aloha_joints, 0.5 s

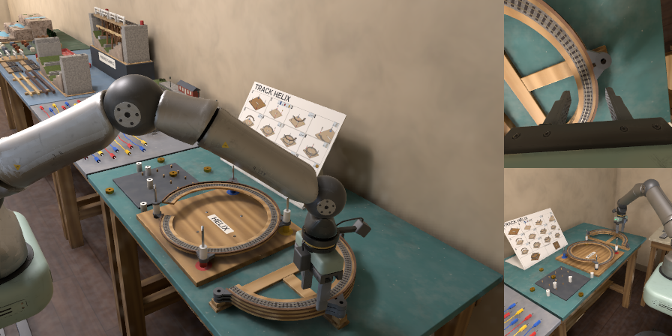R joints 39 55 0 67 0 58 -23, 555 -412 70, 0 -1 -100, -27 -96 0, 54. Torso joints 512. Base. Camera 37 -886 691, 53 72 -45, 81 -59 3
[0.676, 0.956, 0.002, 1.169, -0.006, 1.012, -0.402, 0.49, 0.512, 0.000, 0.000, 0.000]

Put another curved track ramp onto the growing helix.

[0.676, 0.979, 0.002, 1.174, -0.005, 0.982, -0.402, 0.49, 0.512, 0.000, 0.000, 0.000]
